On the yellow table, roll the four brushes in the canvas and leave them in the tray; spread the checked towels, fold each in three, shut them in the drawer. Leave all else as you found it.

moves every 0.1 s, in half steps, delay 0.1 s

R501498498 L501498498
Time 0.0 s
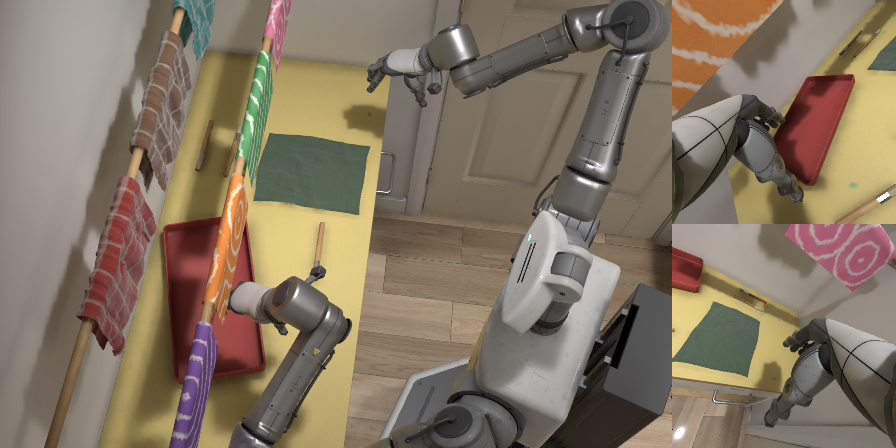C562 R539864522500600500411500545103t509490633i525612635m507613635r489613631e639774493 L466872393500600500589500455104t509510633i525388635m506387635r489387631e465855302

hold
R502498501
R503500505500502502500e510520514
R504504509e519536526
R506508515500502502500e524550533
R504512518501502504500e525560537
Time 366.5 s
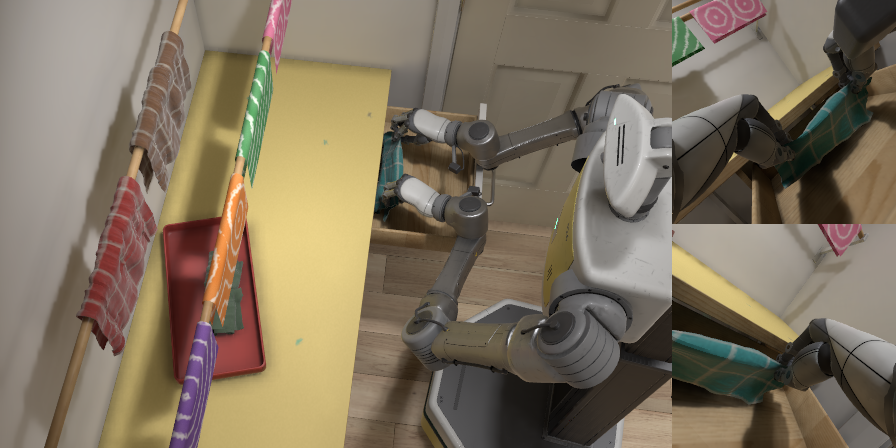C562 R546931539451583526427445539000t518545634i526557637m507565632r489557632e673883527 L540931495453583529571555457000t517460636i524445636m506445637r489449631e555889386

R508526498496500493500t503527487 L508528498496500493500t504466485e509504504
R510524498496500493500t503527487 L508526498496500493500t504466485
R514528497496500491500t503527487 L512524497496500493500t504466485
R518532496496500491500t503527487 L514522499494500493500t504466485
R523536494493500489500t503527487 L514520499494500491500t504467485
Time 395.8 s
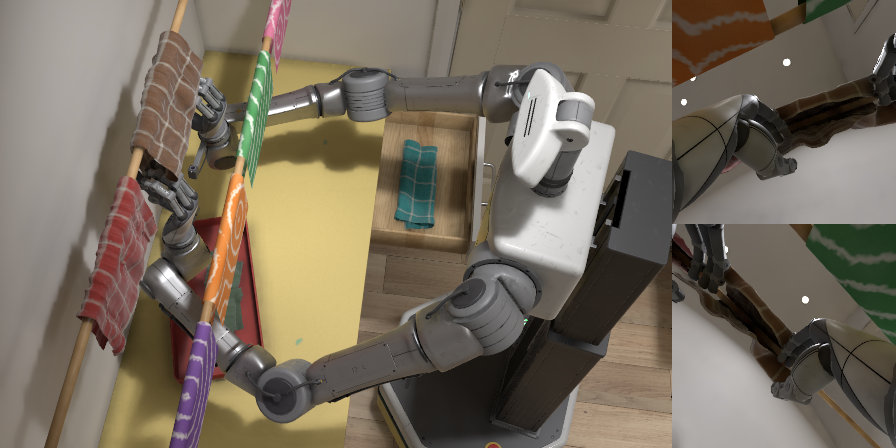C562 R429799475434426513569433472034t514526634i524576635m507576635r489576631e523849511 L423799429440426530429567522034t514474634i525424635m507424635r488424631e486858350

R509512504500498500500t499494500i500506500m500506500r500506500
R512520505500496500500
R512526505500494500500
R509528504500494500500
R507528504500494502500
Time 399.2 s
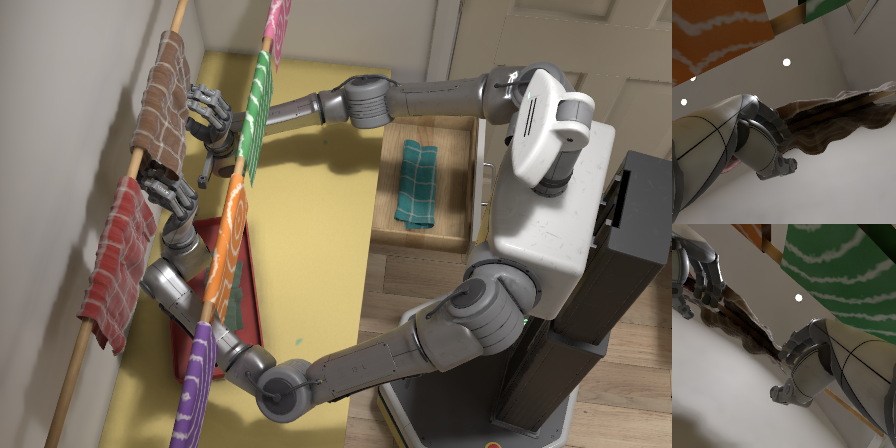C562 R430812476433426507572433480045t514520634i524582635m507582635r489582631e524853509 L423799429440426530429567522034t514474634i525424635m507424635r488424631e486858350

R506478499
R506476499
R508476500
R508474500
R506476501
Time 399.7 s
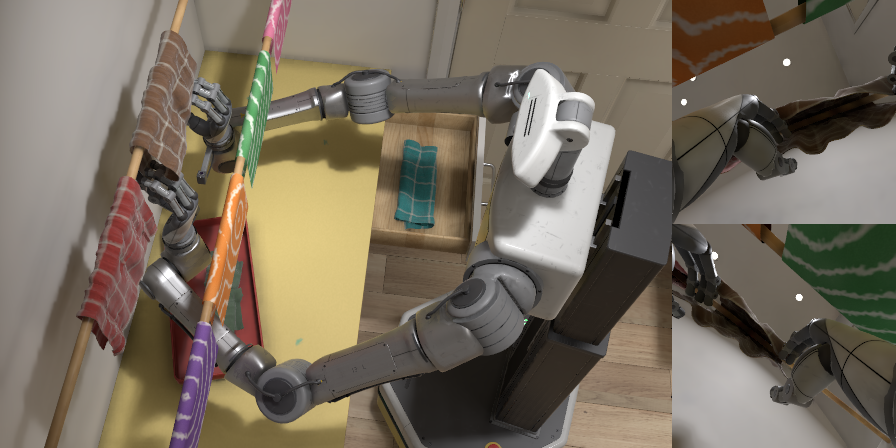C562 R431806476433426507572433480045t514520634i524582635m507582635r489582631e524852512 L423799429440426530429567522034t514474634i525424635m507424635r488424631e486858350

R504474501e498496499
R504474501
R504476501
R505480503
R503486503
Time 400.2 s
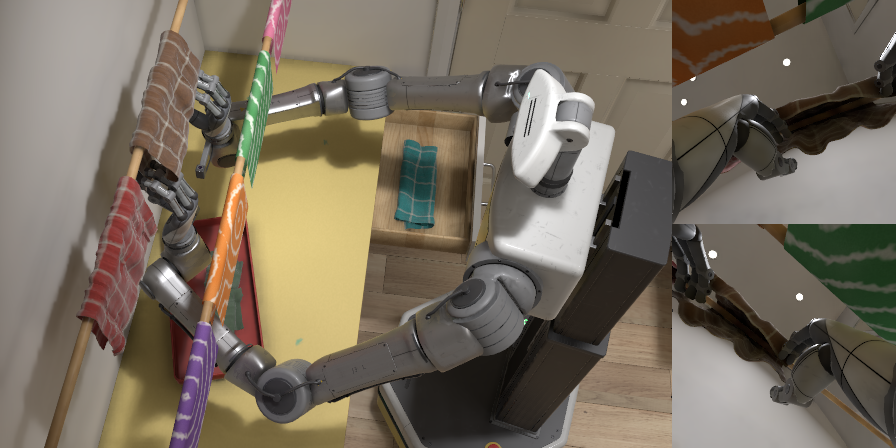C562 R431800476433426507572434480045t514520634i524582635m507582635r489582631e524851513 L422799429440426530429567522034t514474634i525424635m507424635r488424631e485858350

R504490501
hold
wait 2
R502498500t501504500i500497500m500496500r500497500 Lt501496500i500502500m500503500r500503500
R502498500500502500500t501506500i500496500m500495500r500495500 L504498501t501494500i500504500m500505500r500505500
R501498498i500496500m500495500
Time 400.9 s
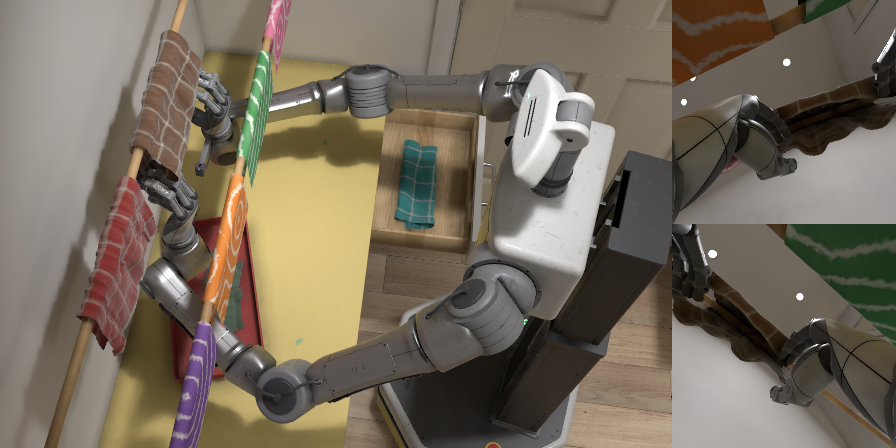C562 R431799476433426507572433480044t514520634i524581635m507581635r489581631e524850514 L423799429440426530429567522033t515474634i525425635m507425635r488425631e485858350

R502500500500502500500t501504500i500496500m500495500r500495500 Lt501495500i500504500m500505500r500505500
R502498500500502500500t501504500i500496500m500495500r500495500 Lt501496500i500504500m500505500r500505500
R502498500i500496500m500495500 Lt501496500i500504500m500505500
R502498500500502500500t501503500i500496500m500495500r500495500 L504498501t501496500i500504500m500505500r500505500
R502500500500504500500t501503500i500496500m500495500r500496500 Lt501496500i500504500m500505500r500505500
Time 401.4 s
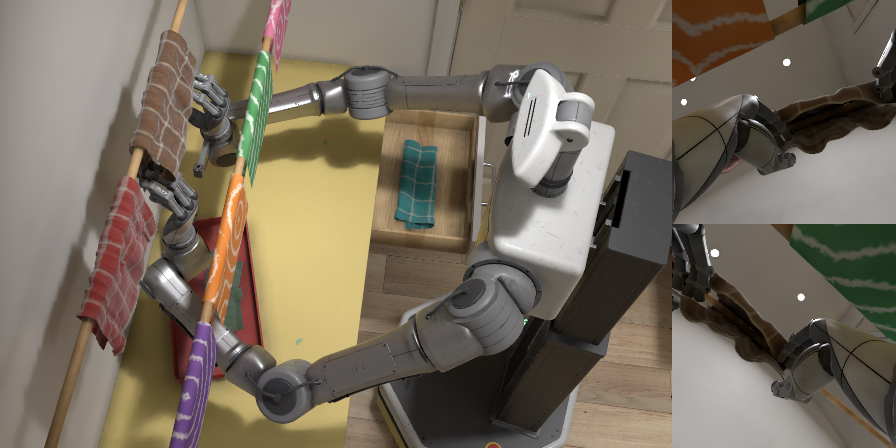C562 R430799475433426508571433479029t515528634i524574635m507572635r489573631e524850513 L423799429440426530429567522017t516466634i525431635m507433635r488433631e485858350

R502498500t501504500i500496500m500495500r500496500 Lt501496500i500504500m500505500r500505500
R501498498500502500500i500496500m500495500r500495500 Lt501496500i500504500m500505500r500505500
R501498498500502500500t501504500i500496500m500495500 L504498501t501496500i500504500m500505500r500505500
Ri500496500m500495500r500495500 Lt501496500i500504500m500505500r500505500
R502498501500502500500t501504500i500496500m500495500r500495500 Lt501496500i500505500m500505500r500505500
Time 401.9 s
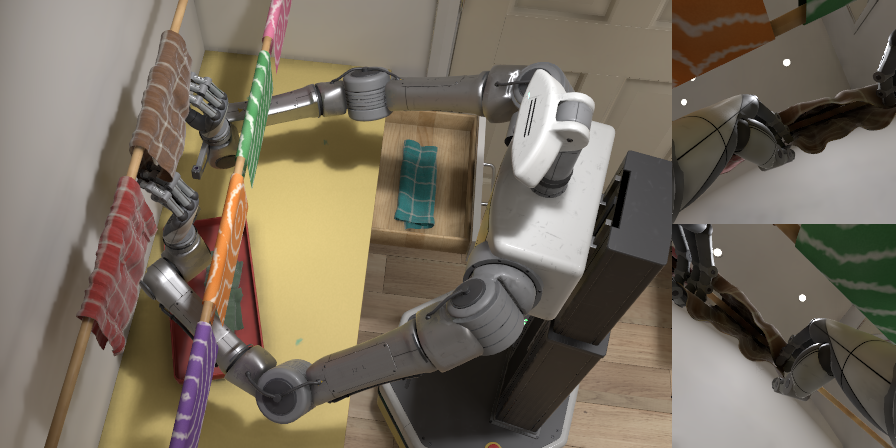C562 R429799475433426509571433477017t516533634i524568635m507565636r489566631e523850512 L423799429440426530429567522005t517460634i525437635m507441635r489440631e486858350

Rt501504500i500496500m500495500r500495500 Lt501496500i500505500m500506500r500505500
Ri500496500m500494500r500495500 Lt501495500i500505500m500506499r500505500
Rt501504500i500496500m500494499r500495500 Lt501494500i500506500r500504500
Rt501504500i500496500m500494499r500495500 Lt500498499i500507499
Ri500495500m500495500r500495500 Lt501494499i499505499
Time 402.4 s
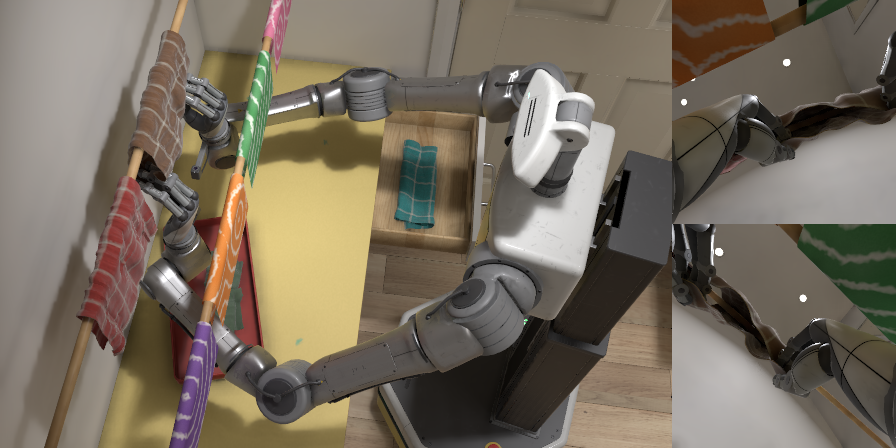C562 R429800475433426510570433476005t516538634i524562635m507556635r489559631e523850512 L423799429440426530429567522000t517459636i526442637m507444637r488448631e486858350

Rt501504500i500495500r500495500 Lt502482494i497509496m499508496
Rt501504500i500495500r500495500 Lt504471489i496512494m498511495
Rt501505500i500495500r500497500 Lt505465484i496517492m498513493
Rt501506500i500494499 Lt504466485
Rt501507500 Lt504468485
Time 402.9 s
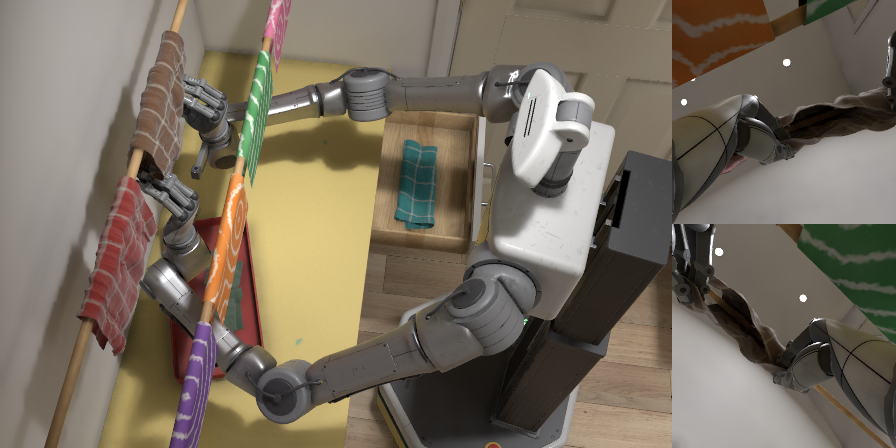C562 R429800475433426510570433476000t517541635i525556636m507553636r489552631e523850512 L423799429440426530429567522000t517456635i523444636m506446637r489449631e486858350

Rt501508498m499496498 Lt504469486
Rt502519493i497490496m499492496 Lt504469486
Rt504529487i495484493m499489494 Lt504469486
Rt504532485i495482492m499489494 Lt504469486
Rt504532485 Lt504469486
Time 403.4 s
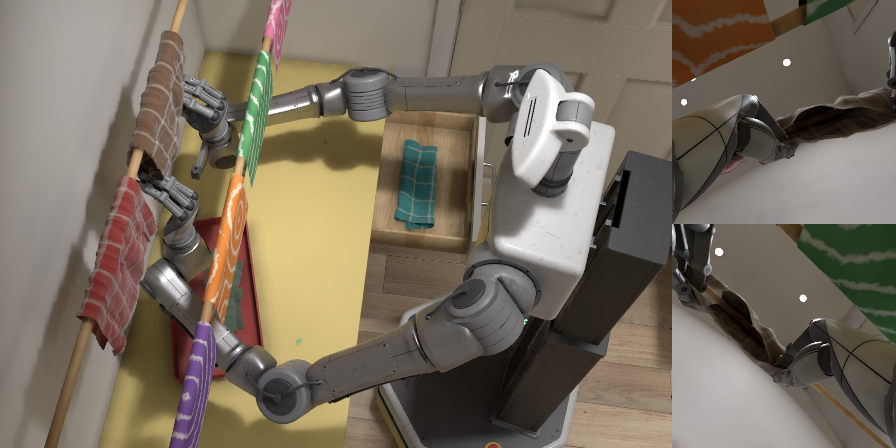C562 R429800475433426510570433476000t517543635i524554636m507553636r489551631e523850512 L423799429440426530429567522000t518455635i519443636m505447636r489449631e486858350

Rt504531486 Lt504469486
Rt504530486 Lt504469486
Rt504530486 Lt504469486
Rt504530486 Lt504469486
R504498501t504530486 Lt504469486
R504504501t504530486 L502504501t504469486
R504512499500502500500t504530486 L502514501t504469486
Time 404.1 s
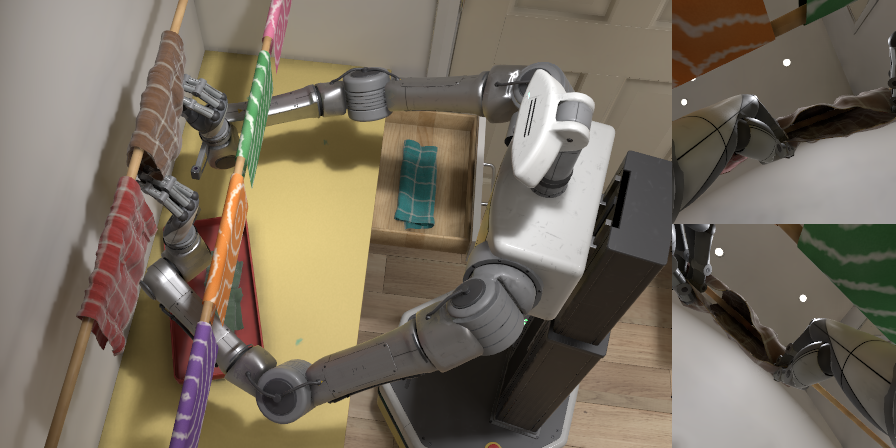C562 R429800475433426510570433476000t518545635i525554636m505552636r489551631e523850512 L423799429440426530429567522000t518455635i519443636m505447636r489449631e486858350

R502524500500504500500t504530486 L502524501t504469486
R500530500500504500500t504530486 L502532501t504469486
R500534502498504500500t504530486 L500534502t504469486
R500534502498506500500t504530486 L500534502t504469486
R500534500500506500500t504530486 L502532501t504469486
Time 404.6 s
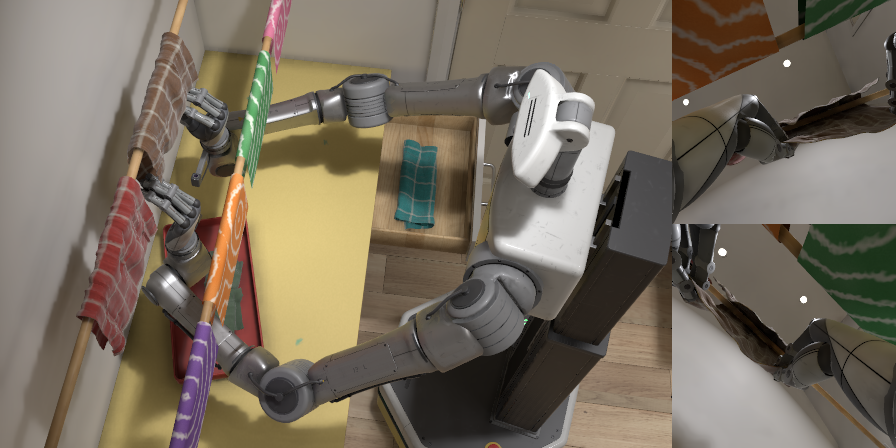C562 R429807474434426512570433474000t518545635i525554636m505552636r489551631e523852509 L422807429440426530429567522000t518455635i519442636m505447636r489449631e487860351

R500532500t504530486 L502532501t504469486
R502526501500504500500t504530486 L502526501t504469486
R502518501t504530486 L502518501t504469486
R504508501t504530486 L502508501t504469486
Rt504530486 Lt504469486
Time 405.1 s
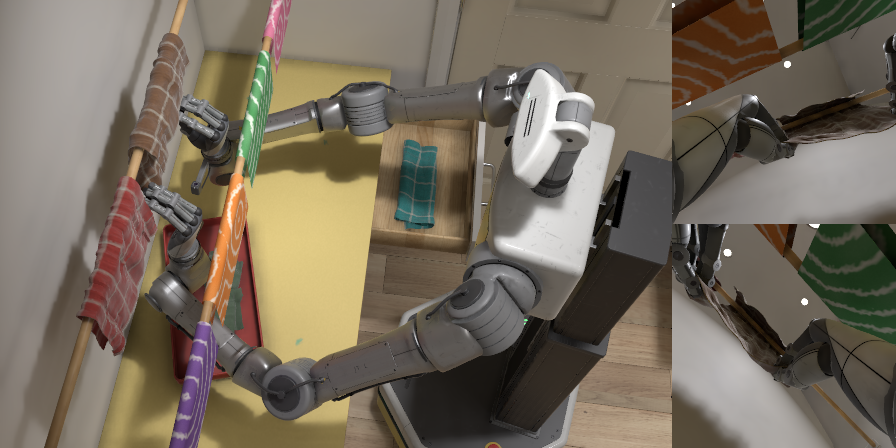C562 R428814474434426514569433471000t518545635i525554636m505552636r489551631e523854505 L422814429440426530429567522000t518455635i519442636m505447636r489449631e488863353

Rt504530486 L504498501t504469486
R504496501t504530486 Lt504469486
Rt504530486 Lt504469486
Rt504530486 Lt504469486
Rt504530486 Lt504469486
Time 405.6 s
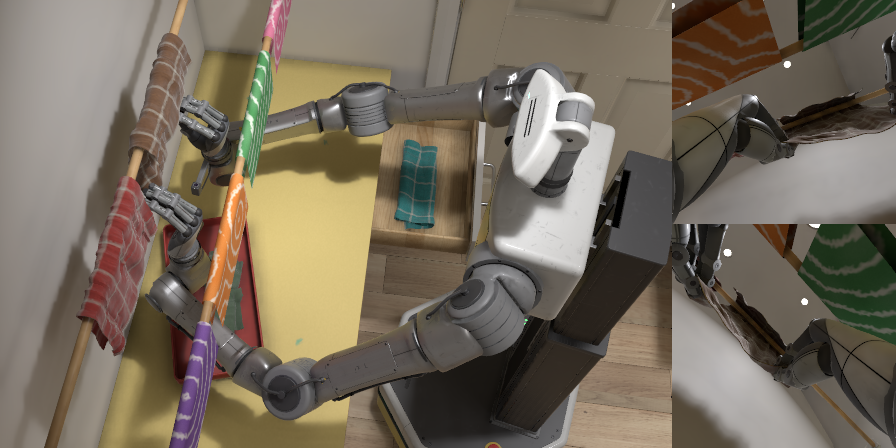C562 R428815474434426514569433472000t518545635i525554636m505552636r489551631e523854505 L422814429440426530429567522000t518455635i519442636m505447636r489449631e488863353

Rt504530486 Lt504469486
Rt504530486 Lt504469486
Rt504530486 Lt504469486
Rt504530486 Lt504469486
Rt504530486 Lt504469486
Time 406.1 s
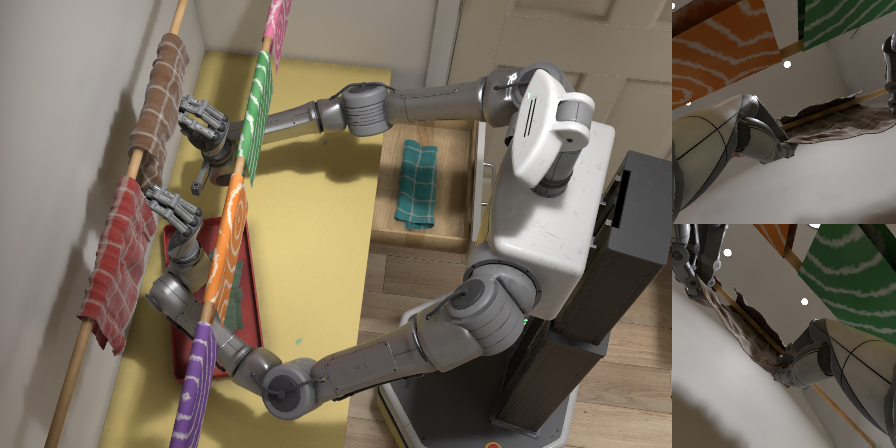C562 R428814474434426514569433472000t518545635i525554636m505552636r489551631e523854505 L422814429440426530429567522000t518455635i519442636m505447636r489449631e488863353

Rt504530486 Lt504469486
Rt504530486 Lt504469486
Rt504530486 Lt504469486
Rt504530486 Lt504469486
Rt504530486 Lt504469486
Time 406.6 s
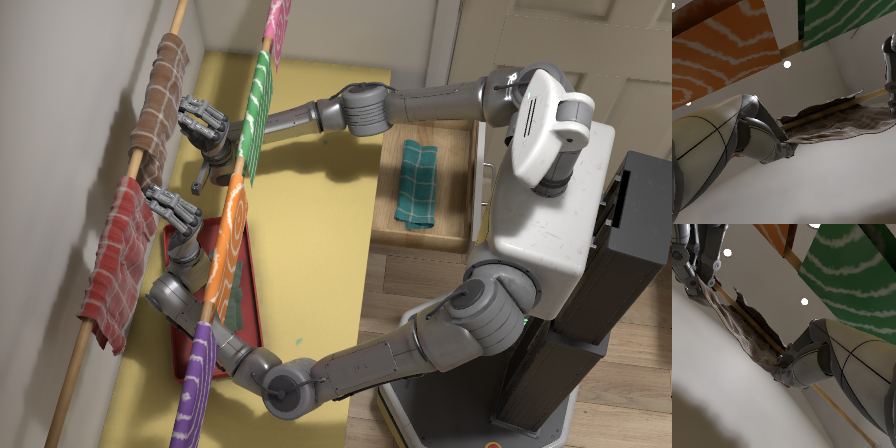C562 R428814474434426514569433472000t518545635i525554636m505552636r489551631e523854505 L422814429440426530429567522000t518455635i519442636m505447636r489449631e488863353

Rt504530486 Lt504469486
Rt504530486 Lt504469486
R506506501500504500500t504530486 L504506501t504469486
R508516500500506498500t504530486 L508516500t504469486
R510528500500510498500t504530486 L510528500498502499500t504469486
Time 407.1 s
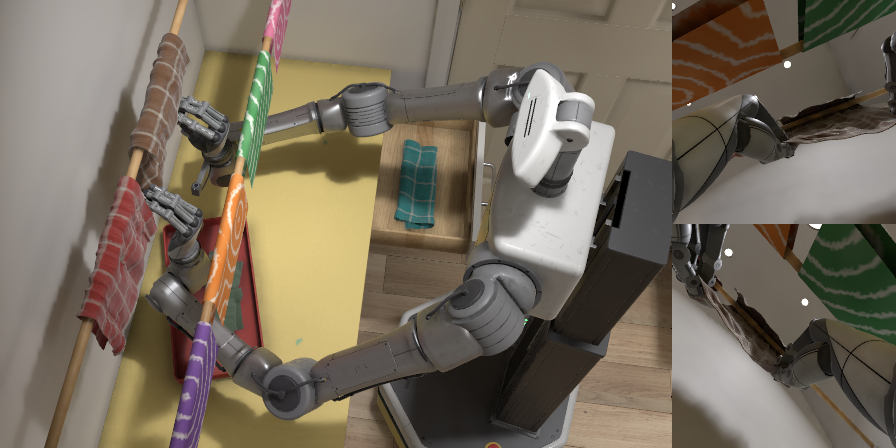C562 R428816474434426516568433470000t518545635i525554636m505552636r489551631e523854505 L422815429440426530429567522000t518455635i519442636m505447636r489449631e488863353

R512538499497514497500t504530486 L513538501497502495500t504469486
R512544499497516495500t504530486 L512544499497502495500t504469486
R514546499497516495500t504530486 L514546499499502494500t504469486
R514546499496514491500t504530486 L514546499496502491500t504469486
R514546497492508485500t504529487 L515546501494500485500t504469486
